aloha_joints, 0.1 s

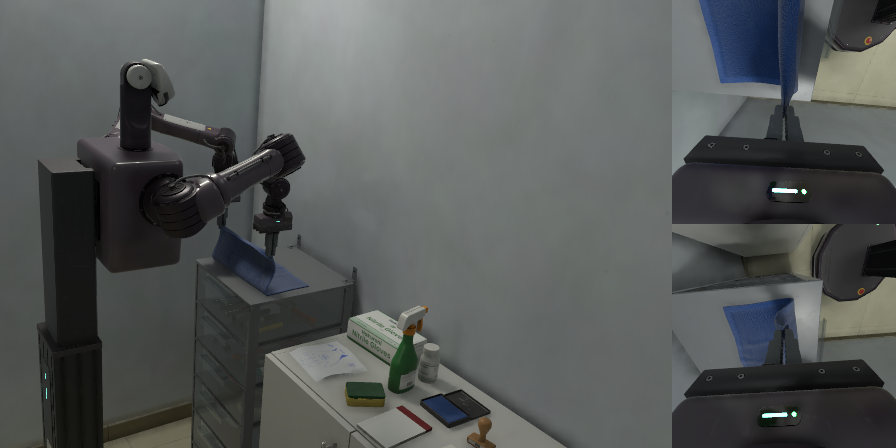R joints 111 -6 -116 75 -65 28 82, 496 81 215, 0 3 -100, -100 0 0, 4. L joints 126 59 -135 96 -75 16 33, 481 383 216, -1 0 -100, -100 -1 1, 4. Torso joints 782. Camera -464 -1478 916, 58 75 -31, 81 -58 9
[2.191, 1.033, -2.357, 1.678, -1.306, 0.279, 0.568, 0.03, 1.938, -0.101, -2.032, 1.307, -1.136, 0.485, 1.437, 0.04, 0.782]

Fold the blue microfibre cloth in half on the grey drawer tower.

[2.082, 0.968, -2.334, 1.572, -1.238, 0.281, 0.550, 0.03, 1.872, -0.102, -2.071, 1.224, -1.075, 0.470, 1.383, 0.04, 0.782]
